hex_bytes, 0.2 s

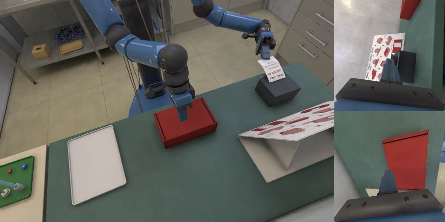R 2 546 334, 8 97 -23, -30 25 92, 0. L 378 584 640, -20 0 -98, 0 100 0, 0. Base. Camera 1514, -8 83 55, 100 10 0

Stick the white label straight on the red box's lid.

800800800800800800FFF8207697CE800800800FFF800800800
